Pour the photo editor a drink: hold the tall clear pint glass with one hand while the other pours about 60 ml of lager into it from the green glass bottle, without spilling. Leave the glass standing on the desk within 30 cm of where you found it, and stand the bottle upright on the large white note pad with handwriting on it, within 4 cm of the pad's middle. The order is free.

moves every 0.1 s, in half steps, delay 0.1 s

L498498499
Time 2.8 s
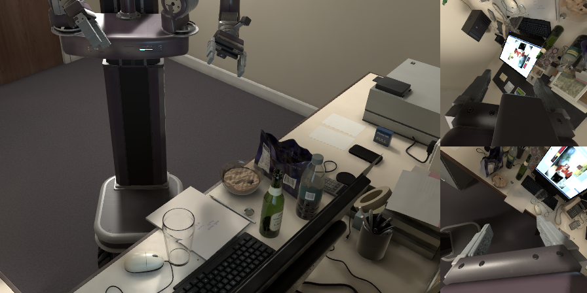C536 R422641568557573462496456410094e379550639 L514656570495531405590542508094e507571631

R500500496 L500494496498498506500
R503498488500502496500 L502488486496492514500
R510496478501504494500 L505478474492486523500
R514496469501506492500 L508468462488480534500
R518496458500506489500 L510462452485476544500
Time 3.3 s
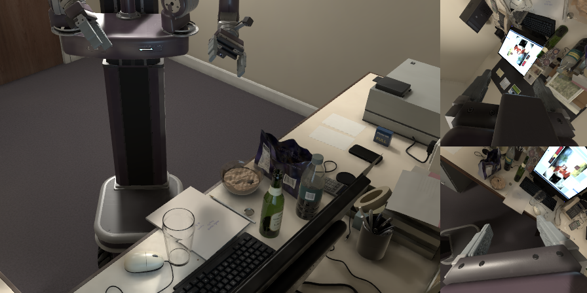C536 R424641565558571461493456410094e380551636 L515653566498526403583554513094e506570629

R522496449500508485500 L512458446483474549500
R525494441501510483500 L512458446483472549500
R529494438501510483500 L514458447483472549500
R529492438501512483500 L513458449483472549500
R527492438499512482500 L513460449483470549500
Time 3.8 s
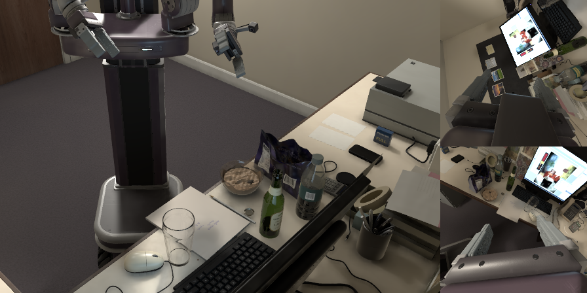C536 R431640550564564457480460411094e383553623 L518642551513514402546587518094e500568621

R527492438500512480500 L514460452483470549500
R529492438500510480500 L514462452483472549500
R530492437499510482500 L514464452483472549500
R530492437499512482500 L516466453483470549500
R529492438500512480500 L515466454483470549500
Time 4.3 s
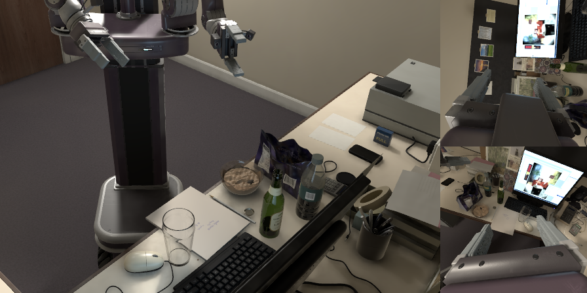C536 R439639532569553451465465413094e387557609 L522632537533510406497600509094e491564616

R529492438500512480500 L515468456482472551500
R529492438500512480500 L516472459483472549500
R531492439500512480500 L516474459483472549500
R531494439500512480500 L516476459483472549500
R531494439500514480500 L515480461485472550500
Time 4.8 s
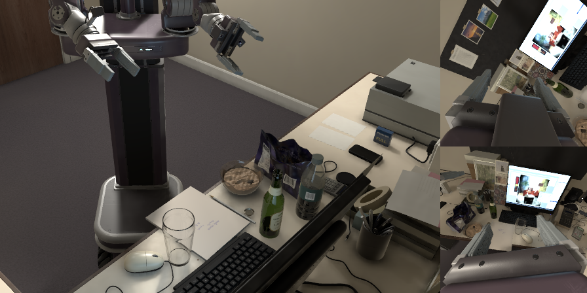C536 R449637513572540443449474418094e392566594 L526624524552517416448584485094e484561613

R531494439500514480500 L514482463485472550500
R533494440501512478500 L515486465483472549500
R533494440501514478500 L514490467483472549500
R533494440501514478500 L516492468483472549500
R533494444501514478500 L515496470483472549500
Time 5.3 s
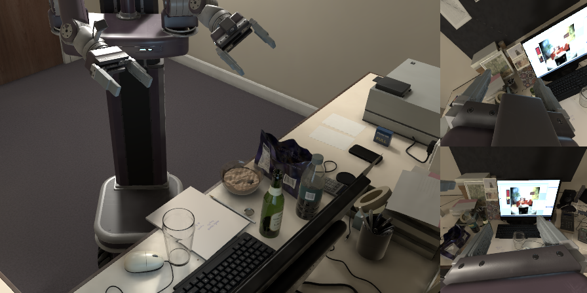C536 R457637498571529436437485424094e397574586 L530622514560531426424552460094e483560610

R531496448499514478500 L516502472483472549500
R528496455500512480500 L515506476484474547500
R524496465499510482500 L515508480485474544500
R517498475499508487500 L513508486489478536500
R513498484500508491500 L508508491491484526500
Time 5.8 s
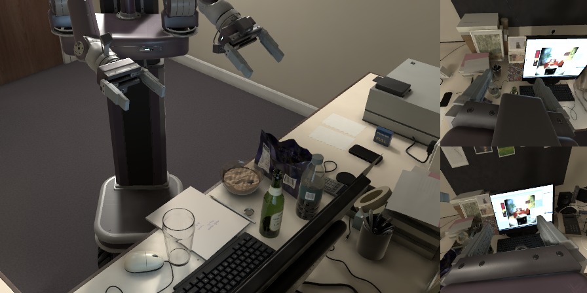C536 R465637485568517429428497431094e404584578 L534623506560548436423510436094e485562603

R508496492501504494500 L503504497495492515500
hold
hold
hold
R497498501
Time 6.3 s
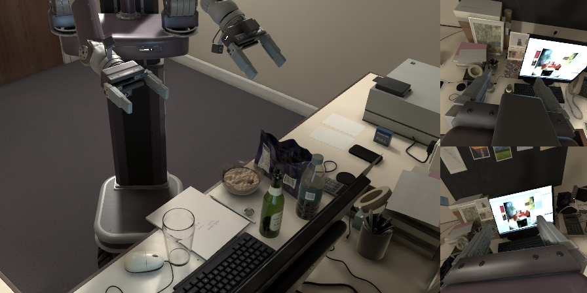C536 R466637483567515427426500432094e405586577 L536624505558552437426500432094e486563601

hold
hold
R497496503 L498496506
hold
R497496503
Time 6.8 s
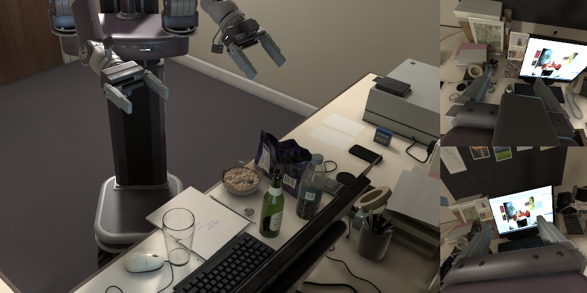C536 R466637483567515427426500432094e405587577 L536624505558552437426500432094e486563602

L497498503
hold
hold
R498502504 L497500501
R498508504e502510496 L498508504e501512498
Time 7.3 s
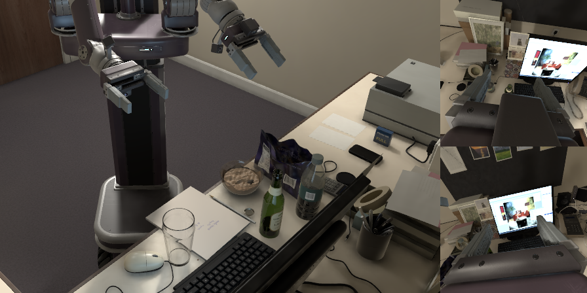C536 R466637483567515427426500432094e405587577 L535624505558552437426500432094e486563602

R497516503e502518496 L498516504e501522498
R497524501e501528498 L499522502e501528498
R497530501e501536498 L497528501e501534498
R499536502e501540498 L497536503e501540498
R498542504e501544498 L497542503e500542496
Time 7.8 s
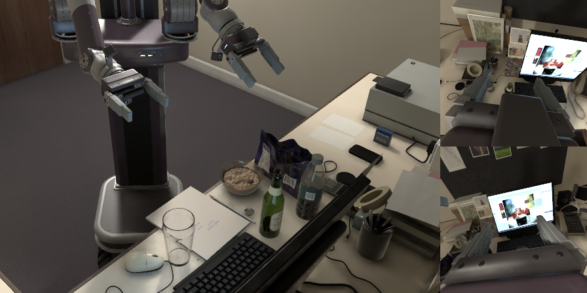C536 R466644483567515427426500432094e405592577 L535631505558552437426500432094e486568602

R497546503e502546496 L498546504e501542494
R497542503e502544496 L498544504e502542494
R497536501e501540498 L497536501e501540498
R499536502e501542498 L497538503e501542498
R498540504e501544498 L498540504e501544498
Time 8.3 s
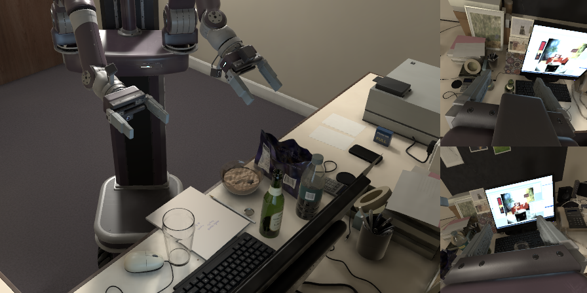C536 R466657483567515427426500432094e406605576 L535644505558552437426500432094e486581601

R498538504e501544498 L499538502e501542498
R497538501e501544498 L497538501e502542496
R497536501e501542498 L497538503e501542498
R497538503e501542498 L498538504e501542498
R498538504e501542498 L498538504e501542498
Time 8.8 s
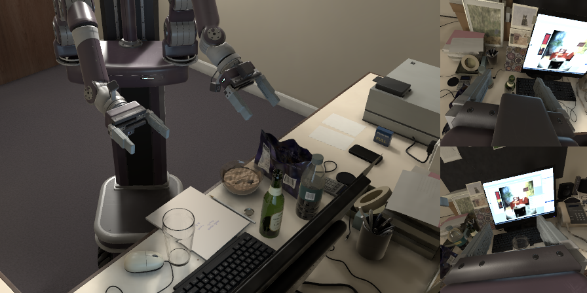C536 R466667483567515427426500432094e406614576 L535654505558552437426500432094e486590601

R499536502e501542498 L499536502e501542498
R499536502e501542498 L497534501e501542498
R497540501e501544498 L497540501e501542498
R497540501e501544498 L497540503e502542496
R497538503e501542498 L498538504e501542498
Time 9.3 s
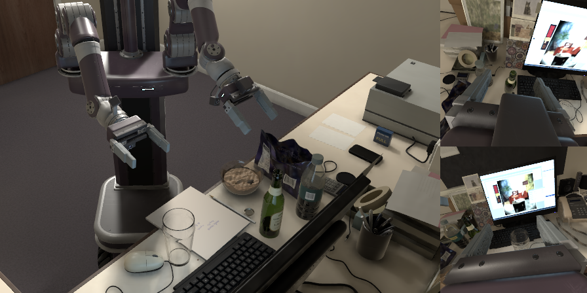C536 R466679483567515427426500432094e406627576 L535666505558552437426500432094e486603601

R498536504e500542500 L498536504e501542498
R499536502e500542500 L499536502e501542498
R499536502e501542498 L497536501e501542498
R497542501e501544498 L497540501e502542496
R497538501e501542498 L497540501e502540496
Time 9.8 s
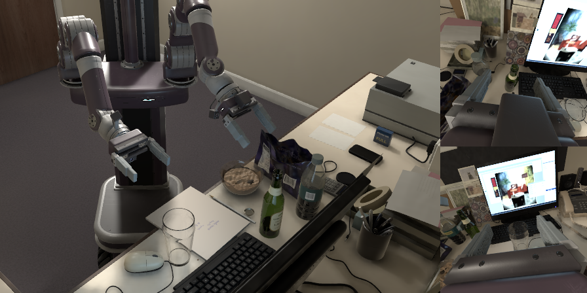C536 R466690483567515427426500432094e406638576 L535677505558552437426500432094e486614601

R498534504e500538500 L498534504e501538498
R498532504e502536501 L498532504e500538500
R498538504e501542498 L498536504e501542498
R497538501e501542498 L499538502e501542498
R497538501e501542498 L497538501e501542498
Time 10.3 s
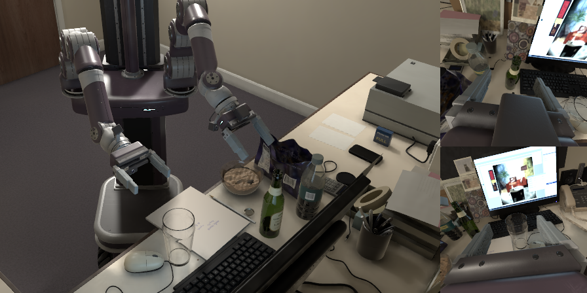C536 R466699483567515427426500432094e406647576 L535686505558552437426500432094e486623601

R499538502e501542498 L497538501e501542498
R499538502e501544498 L499538502e501542498
R499536502e500542500 L499536502e501540498
R497534501e500540500 L497534501e501538498
R497536501e501540498 L497536503e501540498
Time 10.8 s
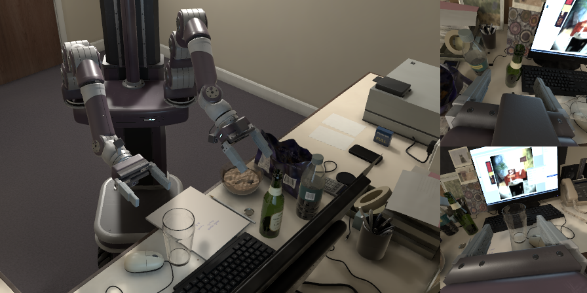C536 R466710483567515427426500432094e406658576 L535697505558552437426500432094e486634601

R497536501e501540498 L498536504e501540498
R498538504e501540498 L499536502e501540498
R498534504e502540501 L499534502e501540498
R499536502e500542500 L497536501e501542498
R499532502e500540500 L497534501e500540500
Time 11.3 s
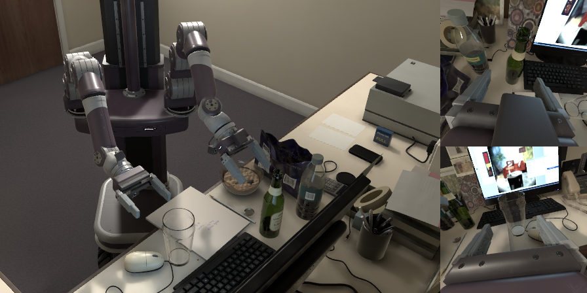C536 R466721483567515427426500432094e406670576 L535709505558552437426500432094e486646601

R497530501e500536500 L499528502e500538500
R497522501e500528500 L499520502e499530502
R499514502e500520500 L498514504e500520500
R499506502
hold
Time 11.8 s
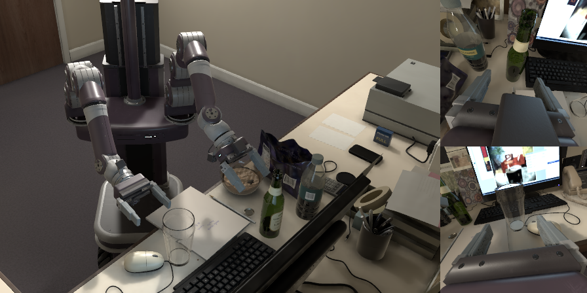C536 R466727483567515427426500432094e405676577 L535714506558552437426500432094e486652602

hold
L497500501
hold
hold
R508498492 L507502490
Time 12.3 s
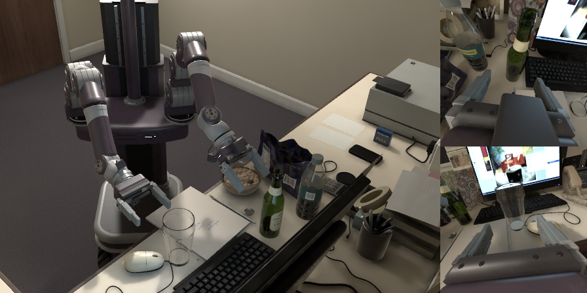C536 R466727483567515427426500432094e405676576 L535714505558552437426500432094e486653602

R519500482498502499500 L514506478
R531504468 L524516465497500501500
R540506458 L530522456
R544506454 L535528454
R545506452 L539530456
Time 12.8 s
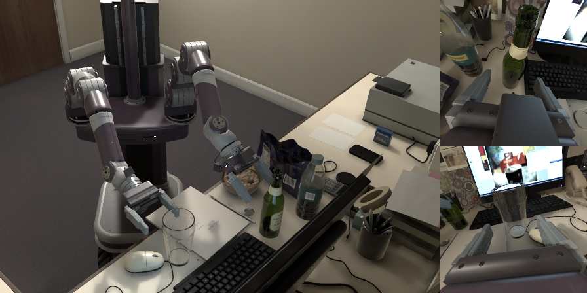C536 R475728474566514427426500433094e411686571 L542719495558552437426500432094e490660592

R541506455 L536528461
R537504459 L532526466
R529504469 L525522472
R521502476 L518516477
R516500483 L513508486
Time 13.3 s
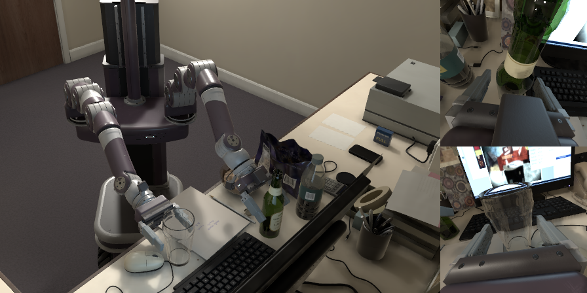C536 R485730463567515427426500433094e416703566 L550727486558552437426499432094e496670584

R509500489 L508506491
R504498495 L504502495
hold
hold
R497498503500500500460 L498496504500502500460
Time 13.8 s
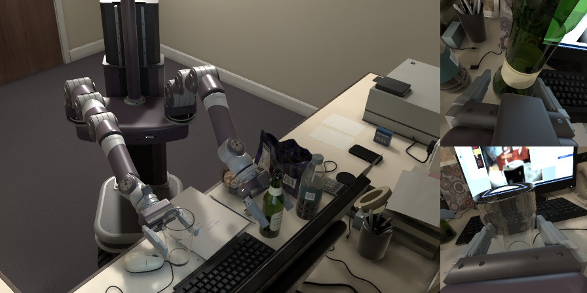C536 R486730461566514427426500433094e417709565 L552728485558552437426499432094e497673583

R497498503500500500460 L499498502500502500460
R497498503498500499460 L499498502500500500460
R497498503498500499490 L497498503500498500490
R496496505500500500490 L497496503500500500490
R496486505500500500490 L497484501500500500490
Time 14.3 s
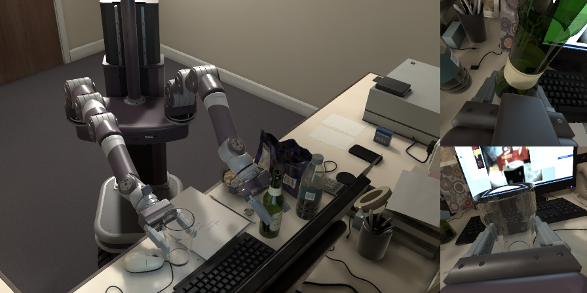C536 R486730461566514427426500433080e417710565 L552728485557552436426499433065e497672583

R497470503 L499468502
R498448506 L497448503
R497440507 L496436505
R498442506 L496440505
R496454505 L497452501
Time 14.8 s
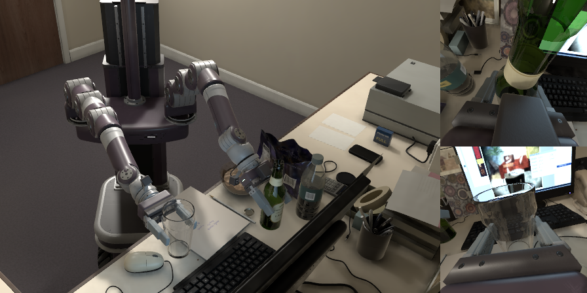C536 R486721461566514427426500433080e416705566 L552717485557552437426499433065e496669585

R497472503 L499472502
hold
hold
hold
L497496503
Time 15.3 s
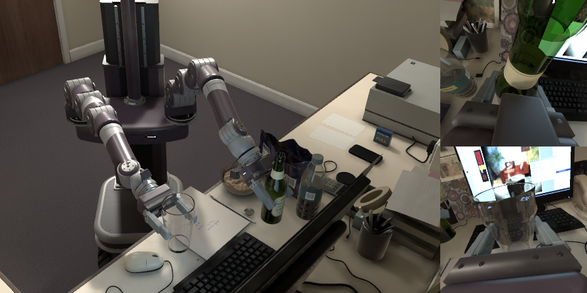C536 R486717461567514427426500433080e416703566 L552713485557552437426499433065e496668586

hold
hold
L497494503
hold
hold
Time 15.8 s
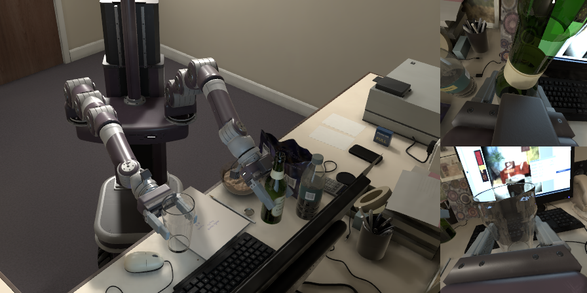C536 R486717461567514427426500433080e416703566 L552713485557552437426499433065e496668586

hold
R497492512501498503500 L494492499501504494500
R497486516501498507500 L489486495501508487500
R499480523503496512500 L481482488502510479500
R498480530504494515500 L477480483503514473500
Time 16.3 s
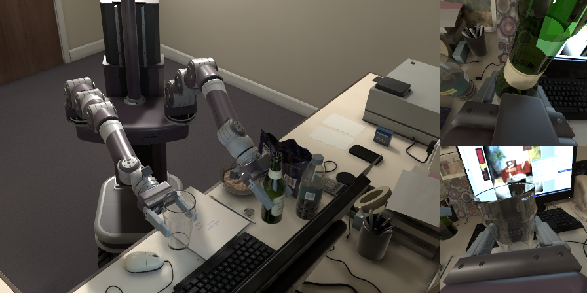C536 R487715463567519428427497431080e416698567 L550711483559547434423507436065e494667585

R497480536507492518500 L474480480505516469500
R500482539508490523500 L472480479503518468500
R500486541508490523500 L471480481503518468500
R500492541508490523500 L474480484504516467500
R499498539508490523500 L476480485504516467500
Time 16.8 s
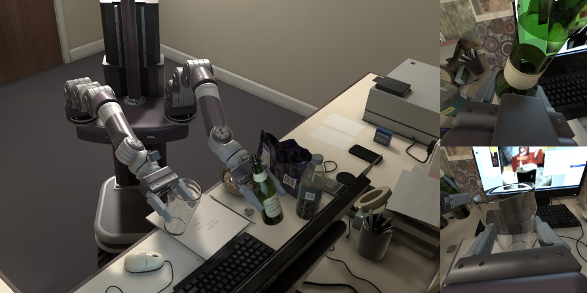C536 R487712472567535435434489426080e415688570 L544707478560534427420530448065e492668584

R499504539508492523500 L476478485504518467500
R499508539508492523500 L477478488504516467500
R499512539508490523500 L478478490504516467500
R498516534506490520500 L480480491504516467500
R498516530505492518500 L482480492504514467500
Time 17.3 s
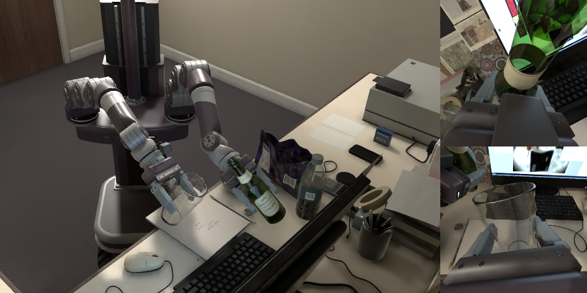C536 R488715482562555444445481419080e416682574 L538702473556516419428558462065e490669584

R497512523504496515500 L482480492504514467500
R497506516502496510500 L483480495504514467500
R498502510 L484482497502514466500
R498498506 L486484498502514466500
L487484499502512466500
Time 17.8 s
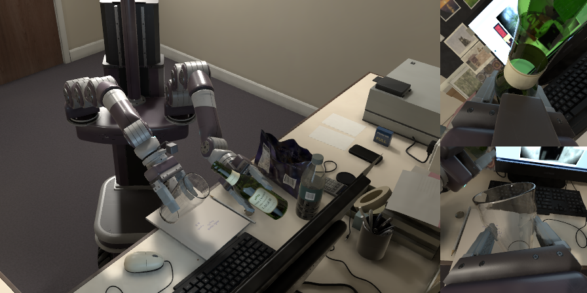C536 R488718485559561448449478417080e417682575 L534699472549503413444577471065e490670584

L487484501500510465500
L488486502500510465500
L488490502500508465500
L490494502498506464500
L492496503496504468500
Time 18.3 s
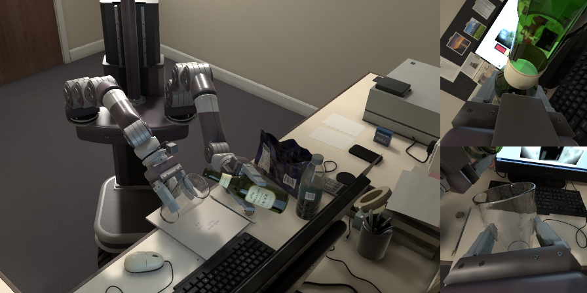C536 R488718485559561448449478417080e417682575 L531697471539487409473593475065e492672583

L495500502498502475500
L497500503496502483500
L497496503498500490500
hold
hold
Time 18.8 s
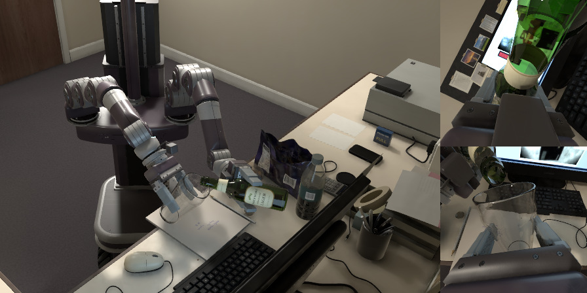C536 R488718485559561448449478417080e417682575 L531697471536480409486595473065e493675582

hold
hold
hold
hold
hold
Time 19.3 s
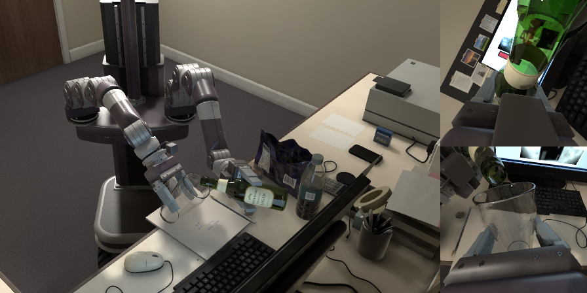C536 R488718485559561448449478417080e417682575 L531697471536480409486595473065e493675582

hold
R497494507
hold
hold
hold
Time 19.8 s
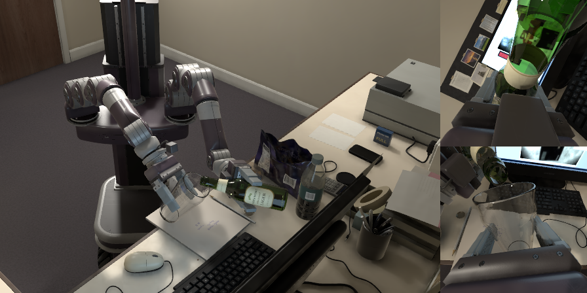C536 R488718485559561448449478417080e417681575 L531697471536480409486595473065e493675582

hold
hold
hold
hold
hold
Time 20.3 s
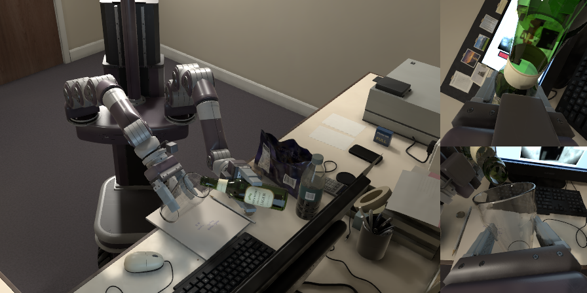C536 R488718485559561448449478417080e417681575 L531697471536480409486595473065e493675582

hold
hold
L493492501498500495500
L489486500498500490500
L487486499497500486500
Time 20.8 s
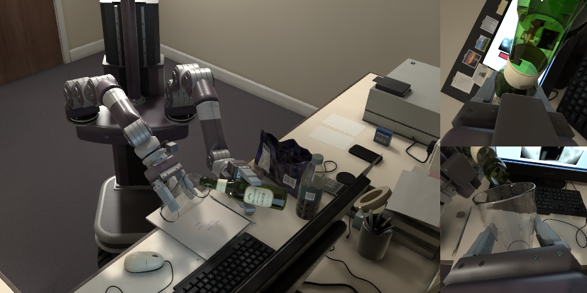C536 R488718485559561448449478417080e417681575 L530696471536478409489595472065e493675582

L487486499496502483500
L491484500496502485500
L495482502497500488500
L494482504498500488500
L495482502498500488500
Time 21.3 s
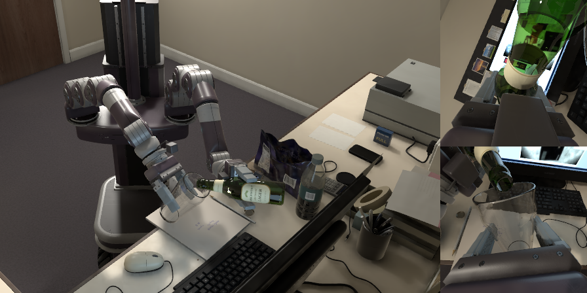C536 R488718485559561448449478417080e417681575 L528693470532471410501595470065e493676581

L497484503497500492500
L497488503498500495500
L497490503
L497492503499500497500
hold
